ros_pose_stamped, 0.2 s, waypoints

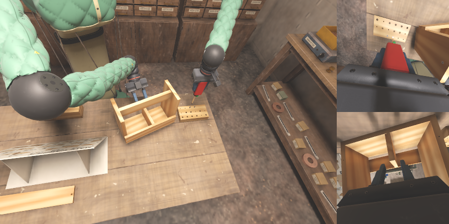R 520 75 119, 76 -9 -64, 12 99 0, 40. L 656 330 231, 0 1 -100, -42 -91 0, 42. Base. Camera 950 -181 868, -35 39 -85, 58 80 13
right_pose: {position: {x: 0.5201, y: 0.0751, z: 0.1187}, orientation: {x: 0.056, y: 0.905, z: -0.025, w: 0.421}}
right_gripper: {position: 0.0405}
left_pose: {position: {x: 0.6556, y: 0.3300, z: 0.2312}, orientation: {x: -0.976, y: 0.216, z: 0.001, w: 0.003}}
left_gripper: {position: 0.0418}
base: {forward: 0.0000, left: 0.0000, turn_left: 0.000}

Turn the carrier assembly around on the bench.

right_pose: {position: {x: 0.5341, y: 0.0742, z: 0.1075}, orientation: {x: 0.056, y: 0.905, z: -0.025, w: 0.421}}
left_pose: {position: {x: 0.6553, y: 0.3303, z: 0.2323}, orientation: {x: -0.976, y: 0.216, z: 0.002, w: 0.003}}
left_gripper: {position: 0.0320}
base: {forward: -0.0001, left: 0.0000, turn_left: 0.000}
